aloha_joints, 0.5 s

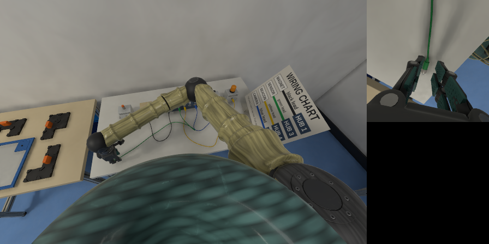R joints 73 0 77 107 -117 -78 8, 450 298 52, 8 12 -99, -97 -22 -11, 28. Torso joints 823. Base. Head -14 57. Camera 118 -17 798, 53 -13 -84, -24 -97 0
[1.270, 0.004, 1.347, 1.875, -2.047, -1.368, 0.144, 0.25, 0.823, 0.000, 0.000, 0.000, -0.240, 0.993]

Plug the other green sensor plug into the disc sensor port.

[1.255, -0.029, 1.331, 1.759, -1.924, -1.414, 0.059, 0.25, 0.823, 0.000, 0.000, 0.000, -0.240, 0.992]
